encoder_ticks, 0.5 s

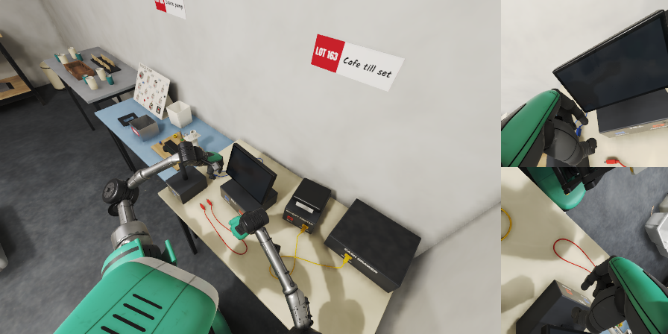R joints 101 2 -68 91 88 -86 -105, 437 196 203, 60 48 -64, -76 10 -64, 17, tips 15 24 124, 15 70 125, 6 44 74, -10 40 66, -22 39 60. L joints 140 96 -93 122 -104 97 -132, 422 434 254, 2 -3 -100, -88 -47 0, 12, tips 15 -27 124, 15 -66 125, 6 -44 74, -10 -41 66, -21 -39 60. Torso joints 180. Base. Camera 211 -149 963, 37 57 -74, 85 -52 2
3192,2068,1277,3086,3051,1075,854,17,15,24,124,15,70,125,6,44,74,-10,40,66,-22,39,60,3640,3141,993,3431,869,3157,548,12,15,-27,124,15,-66,125,6,-44,74,-10,-41,66,-21,-39,60,180,0,0,2048

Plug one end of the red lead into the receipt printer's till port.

3192,2067,1278,3085,3053,1074,852,18,15,25,124,15,69,125,6,44,74,-10,40,66,-21,39,60,3640,3140,994,3431,869,3158,549,13,15,-27,124,15,-67,125,6,-44,74,-10,-41,66,-21,-39,60,180,11,-45,2046
